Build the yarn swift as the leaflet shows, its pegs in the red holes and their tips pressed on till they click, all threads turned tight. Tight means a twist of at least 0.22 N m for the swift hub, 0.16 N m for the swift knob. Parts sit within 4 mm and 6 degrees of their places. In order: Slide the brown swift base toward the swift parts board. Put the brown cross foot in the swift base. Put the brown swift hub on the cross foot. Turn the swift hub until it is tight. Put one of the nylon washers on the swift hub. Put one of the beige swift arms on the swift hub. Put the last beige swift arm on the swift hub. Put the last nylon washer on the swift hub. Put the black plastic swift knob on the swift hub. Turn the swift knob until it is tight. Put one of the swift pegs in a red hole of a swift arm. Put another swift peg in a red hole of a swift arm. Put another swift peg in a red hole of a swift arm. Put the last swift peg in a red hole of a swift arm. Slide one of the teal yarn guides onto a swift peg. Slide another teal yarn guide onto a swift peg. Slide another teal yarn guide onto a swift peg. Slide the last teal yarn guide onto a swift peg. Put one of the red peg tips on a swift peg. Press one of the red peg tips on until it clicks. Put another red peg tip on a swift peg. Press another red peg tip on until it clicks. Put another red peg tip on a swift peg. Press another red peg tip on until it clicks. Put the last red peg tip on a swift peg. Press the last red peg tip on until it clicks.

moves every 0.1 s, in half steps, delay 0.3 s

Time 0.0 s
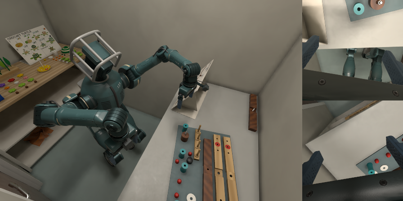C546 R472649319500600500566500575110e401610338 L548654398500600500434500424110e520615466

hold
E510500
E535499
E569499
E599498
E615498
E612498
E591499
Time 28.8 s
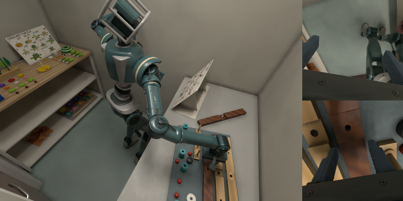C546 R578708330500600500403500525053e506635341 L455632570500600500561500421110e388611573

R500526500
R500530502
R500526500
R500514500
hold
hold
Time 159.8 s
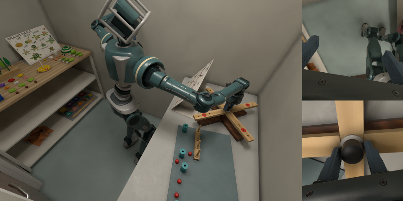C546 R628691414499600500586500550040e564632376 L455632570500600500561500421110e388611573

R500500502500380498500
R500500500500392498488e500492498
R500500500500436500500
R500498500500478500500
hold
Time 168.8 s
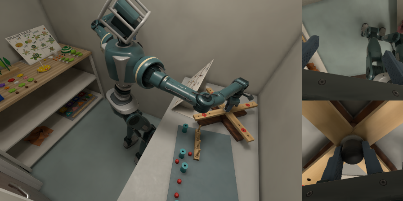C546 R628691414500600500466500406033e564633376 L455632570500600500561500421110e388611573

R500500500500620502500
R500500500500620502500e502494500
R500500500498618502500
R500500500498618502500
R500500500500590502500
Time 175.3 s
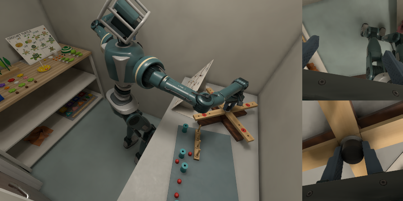C546 R628691414501600500401501489033e563633376 L455632570500600500561500421110e388611573

R500510500500508502500
R500510500500516502500
hold
hold
hold
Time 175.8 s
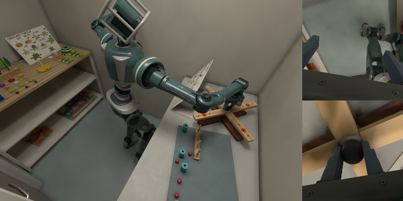C546 R628691414501600500400501495033e563633376 L455632570500600500561500421110e388611573

R502502500500500500500
hold
hold
hold
R500500500
hold
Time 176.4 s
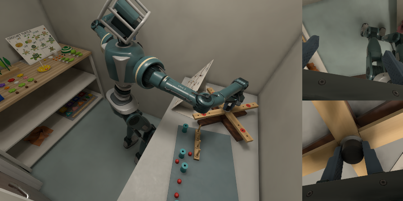C546 R628691414501600500400501499033e563633376 L455632570500600500561500421110e388611573

hold
hold
R500500500500500500514
hold
hold
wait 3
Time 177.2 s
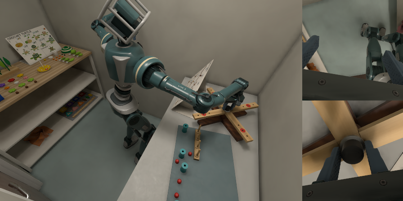C546 R628691414501600500400501499046e563633375 L455632570500600500561500421110e388611573

R500478500500502502500
R498454500
R497446496498498502500
R492450491498490500500
R482460477496474499500
R470472461492456499477
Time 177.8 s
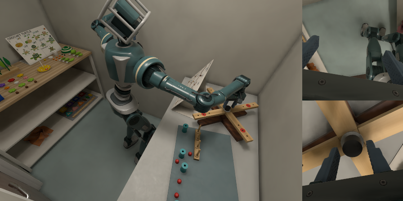C546 R628685414500600501400500500047e564632375 L455632570500600500561500421110e388611573

R462482446489442498500
R457488441489434496500
R454492439489432496500
R454494439491430494500
R455496441492430491500
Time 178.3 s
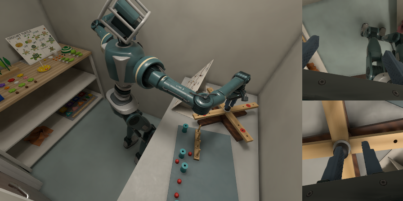C546 R621676405503600494407500464028e559626368 L455632570500600500561500421110e388611573

R457498441492430491500
R457500443494430491500e421440457
R457500443496430489500e414444463
R455500443496430489500e409448468
R455502445498430488500e412460475
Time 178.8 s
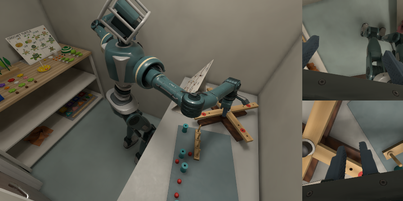C546 R609675388515598491449500414024e541612352 L455632570500600500561500421110e388611573

R456504447500428488500e409472478
R456504447502428487500e411490482
R456504449504430487500
R454504449506430487500
R454506449506428489500
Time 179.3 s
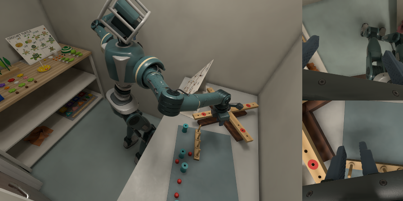C546 R596675373529596504513500401024e517599344 L455632570500600500561500421110e388611573

R452506450506426489500e439554489
R450508450508426490500e456558492
R450510448508428490500e473554495
R450512448511428492500e487550496
R448516448511430494500
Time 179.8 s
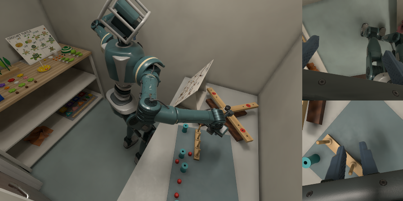C546 R582676358527591531576500434024e494610340 L455632570500600500561500421110e388611573

R448520450509432496500
R453524454509438496500
R465526464508452497500
R477528476504470499500
R488518490500484500500
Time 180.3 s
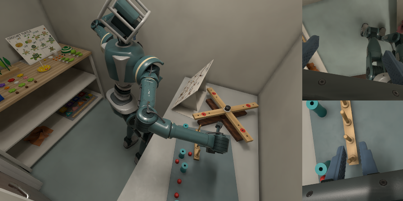C546 R569680345507586550599500486024e494618339 L455632570500600500561500421110e388611573

R497506496
R500500500
hold
R500502502
R499516508
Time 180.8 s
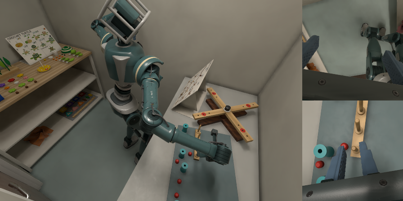C546 R565685341497585553600500506024e499621339 L455632570500600500561500421110e388611573

R497530515
R498542511
R499550504
R502558502e513530502
R502564500
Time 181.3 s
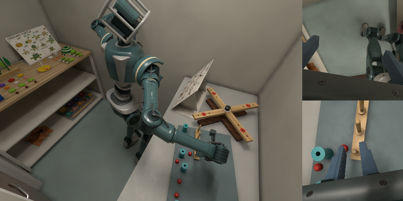C546 R564689343497585553600500506024e499622339 L455632570500600500561500421110e388611573

R500554500
R500536500
R500518500
hold
hold
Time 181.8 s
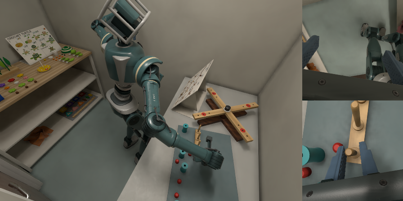C546 R564704343497585553600500506024e502629340 L455632570500600500561500421110e388611573

R500498500500500500476
hold
R500500500
hold
hold
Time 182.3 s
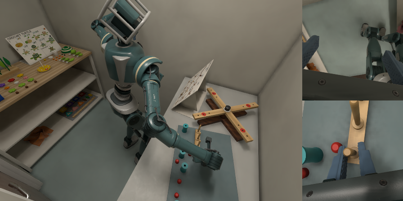C546 R564706343497585553600500506015e502630340 L455632570500600500561500421110e388611573

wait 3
R500484500
R500464500
R500444500
R505430505500502502500
R524424522500510502500e493476497
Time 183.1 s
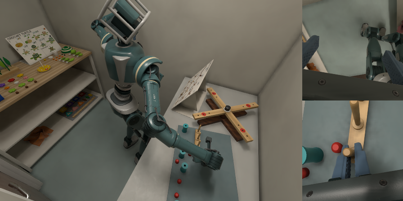C546 R565704343497585553600500506009e502629340 L455632570500600500561500421110e388611573

R548424540502520500500 Le500496498
R569436557502528500500e512484500
R584450568500534500500e526486499
R591464573500538500500e535492500
R591470575500538500500e543492504
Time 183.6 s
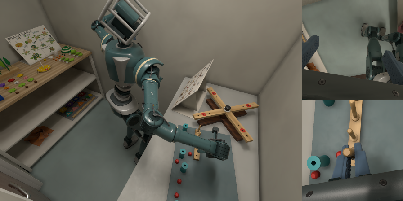C546 R570686347501585553600500498009e500622339 L455632570500600500561500421110e388611573

R593476575500538500500e548492506
R593482575500540500500e554490508
R595486574500540500500e563488513
R595488574500540500500e566492516
R595492574500540500500e571496522
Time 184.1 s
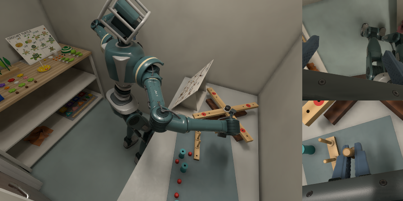C546 R594676367518585549594500465009e510619340 L455632570500600500561500421110e388610573

R593494575500540500500
R592496573500540500500
R594498572500540500500
R594502572500540500500
R594506570500540500500
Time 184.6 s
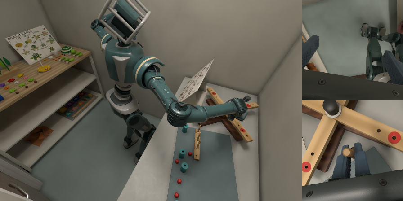C546 R620673388535585540575500434009e529617345 L455632570500600500561500421110e388610573

R594508570498540498500
R594510570498540498500
R589516567498540500500e580516593
R582522562498536500500
R563526545500528498500
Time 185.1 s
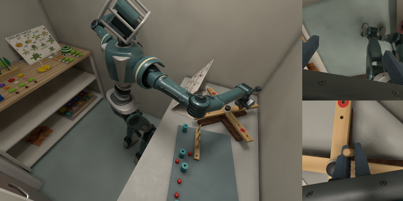C546 R645674408547585525547501412009e553621361 L455632570500600500561500421110e388610573

R537532526500518498500
R518520509
R506506501498504500500
hold
hold
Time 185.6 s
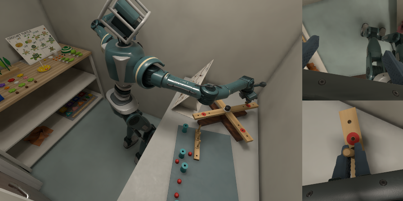C546 R664681423552585511520501402009e569625383 L455632570500600500561500421110e388610573

hold
hold
R500500498
R499500496
hold
hold
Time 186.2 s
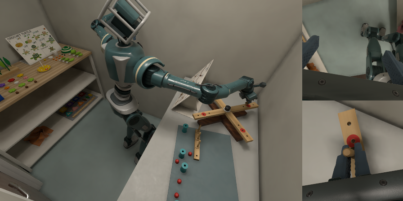C546 R665682423552585510519500402009e569626384 L455632570500600500561500421110e388610573

hold
R517502505
R532504508
R532508510
R525512506
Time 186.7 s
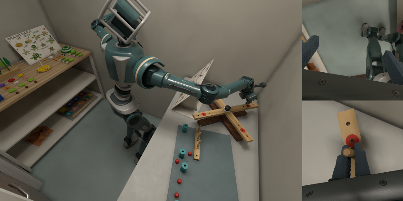C546 R665682422552585510519500402009e569626384 L455632570500600500561500421110e388610573

R513508504
R504502501
hold
hold
R500500500
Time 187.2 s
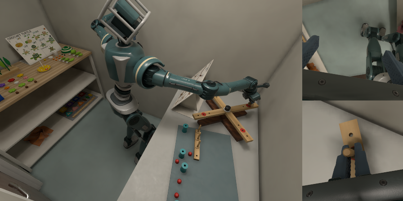C546 R671684424552585510519500402009e573628393 L455632570500600500561500421110e388610573

hold
hold
R500500502
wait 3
R500504500
R500508500
R500512500500500502500
R502512500501500504500
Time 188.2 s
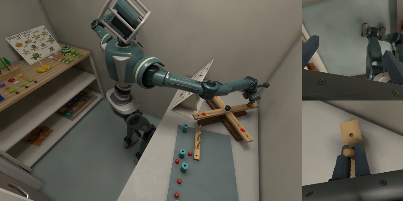C546 R671684424552585510519500402009e573628394 L455632570500600500561500421110e388610573

R502514502499500504500
R502516502497500507500
R502518502
R500518500
R500514500
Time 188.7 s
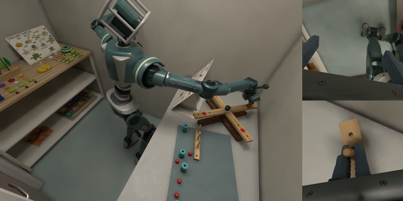C546 R672687424549586509519500402009e573629396 L455632570500600500561500421110e388610573

R502510500500500502500
hold
hold
R500514500
R500520500
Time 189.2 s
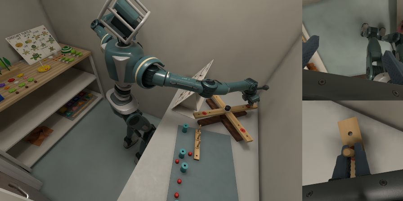C546 R672689424548588509519500402009e574630399 L455632570500600500561500421110e388610573

R502520500
R502516500
R502512500
hold
R502504500500500498500
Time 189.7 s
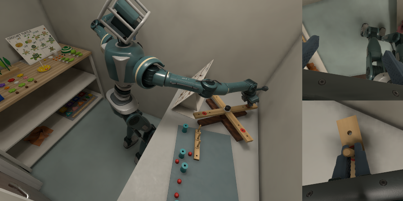C546 R671691424548587509519500402009e574631400 L454632570500600500561500421110e388610573

R500494500499500496500
R500490498501500494500
R500486500503500491500
R497490507
R497496515
hold
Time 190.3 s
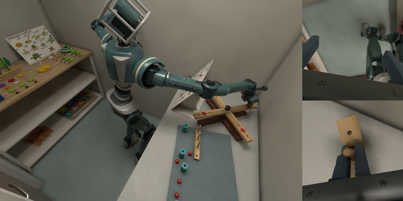C546 R671690424550586509519499402009e573630397 L455632570500600500561500421110e388610573

R499500504500500500514
hold
hold
hold
R500500500
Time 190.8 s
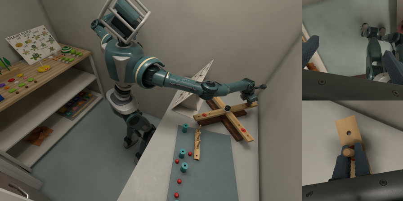C546 R671689426552585510519500402010e573630395 L455632570500600500561500421110e388610573

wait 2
R500472500
R500442500
R500418500
R498410498
R495424495500498500500
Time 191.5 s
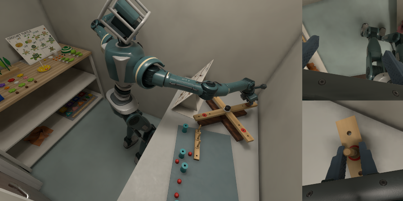C546 R671687426552585510519500402023e573629394 L455632570500600500561500421110e388610573

R486448490500494500500
R465470474500486502500
R440484458499476504500
R421494443499468506500
R409500437499462506500
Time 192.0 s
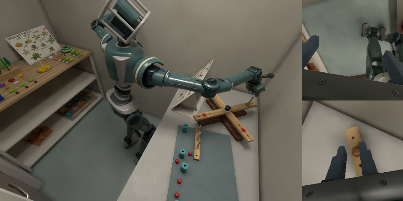C546 R669667425552585511521500402023e572622390 L455632570500600500561500421110e388610573

R407506436497460507500
R405510434497460507500
R405512434497460507500
R402512432497462507500
R402514432495462507500e425492445
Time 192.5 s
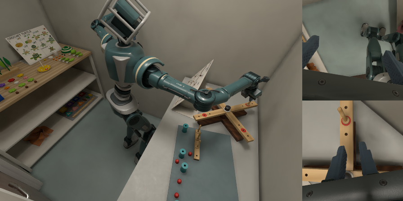C546 R649664411543587523548499412023e557620366 L455632570500600500561500421110e388610573

R405518434495460505500e428498452
R407520434497460505500
R406520432497460505500
R404522430495462505500
R406520432494462503500e426502475
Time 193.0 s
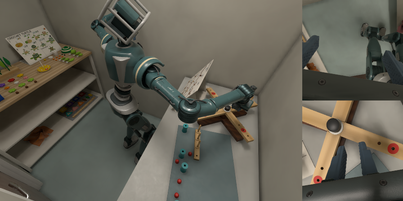C546 R623667393529590532576499435023e537618349 L455632570500600500561500421110e388610573

R406522432494462503500e429504480
R408526431494462503500e434500485
R408528431492462503500e437502489
R409530433494462501500
R415534436494464501500
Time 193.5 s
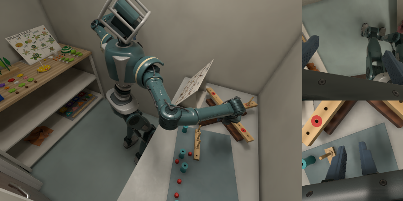C546 R597673374513592536594499466023e516617341 L455632570500600500561500421110e388610573

R422538441494468501500
R443538457496476501500
R465536474498484500500
R483522487498492500500
hold
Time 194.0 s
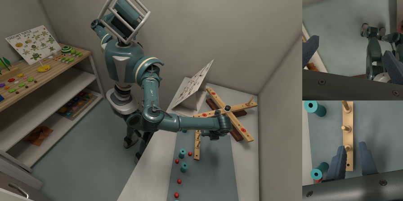C546 R573681356501595532600500499023e499617339 L455632570500600500561500421110e388610573

R500500500
hold
R500502502e500506500
R500512512e500512498
R502524520
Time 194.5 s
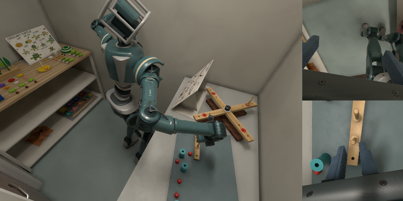C546 R568686353498595531600500506023e496618339 L455632570500600500561500421110e388610573

R503536516
R501546506
R500556502
R500564500
R502554500
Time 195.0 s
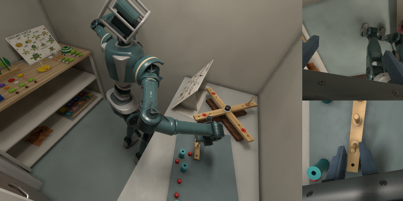C546 R568692356498595531600500506023e497620339 L455632570500600500561500421110e388610573

R502538500e508514501
R500518500e500510500
Re498506500
hold
R500502500500500500477
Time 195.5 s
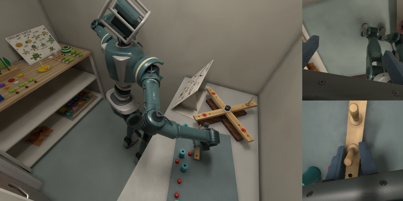C546 R569706356498595531600500506023e501623339 L455632570500600500561500421110e388610573

R500502500
hold
hold
hold
hold
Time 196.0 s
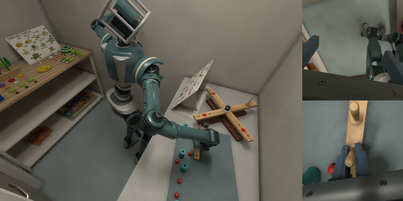C546 R568706355498595531600500507010e501624339 L455632570500600500561500421110e388610573

R500484500
R500466500
R500450500
R502438502
R517428513e500484498
R536424528500498500500e520490498
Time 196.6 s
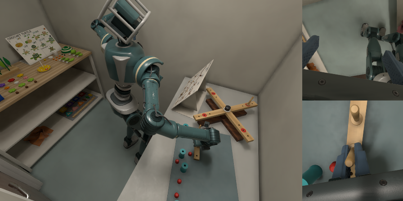C546 R568702355498595531600500506009e500623339 L455632570500600500561500421110e388610573

R557432547
R575446564500496500500
R583458574
R585466578500496500500e591502518
R582474585500496500500e596510525
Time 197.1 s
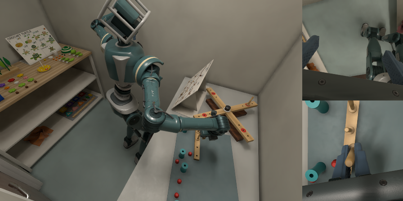C546 R576684361498595531600500507009e503618339 L455632570500600500561500421110e388610573

R577480588500496500500
R572484595500496500500
R563490598500496498500
R556492606500496498500
R548496609
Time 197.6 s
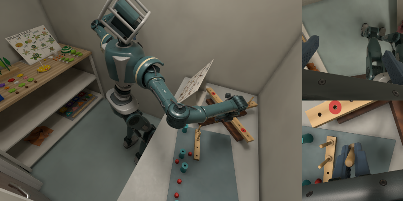C546 R598675384496595531599501511009e529619345 L455632570500600500561500421110e388610573

R537500613500496500500
R529504615
R523508618502496498500
R517512617502496498500e558504563
R512518612500496500500e550500564
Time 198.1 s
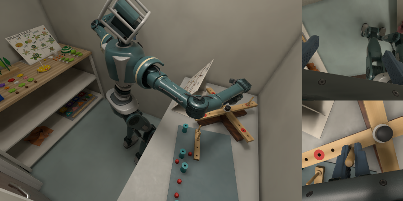C546 R613674413495595531599501515009e550620359 L455632570500600500561500421110e388610573

R510522602500496500500
R505530574
R502530544
R502518520
hold
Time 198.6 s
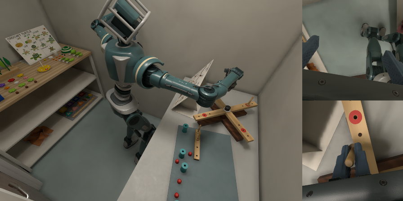C546 R617678444494595531598501519009e565621376 L455632570500600500561500421110e388610573

hold
R500500498
R500500502
R499502516
R499504531
R500508533
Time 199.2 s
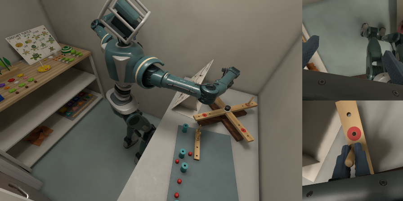C546 R618682450494595531598500519009e568623381 L455632570500600500561500421110e388610573

R501512526
R501510514
hold
hold
hold
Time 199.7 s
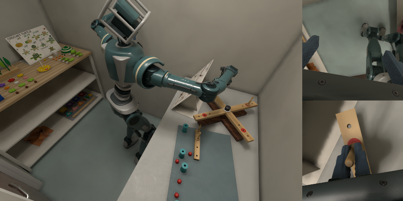C546 R618684456494595531598500519009e570623385 L455632570500600500561500421110e388610573

R500502500
R500506500
R500512502498500500500
R500514502496500499500
R498516502493500497500
R498516502494500499500
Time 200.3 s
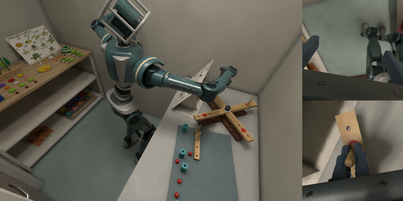C546 R618685457494595531598500519009e570624385 L455632570500600500561500421110e388610573

R498518502496500499500
R500520500
R500516500
hold
hold
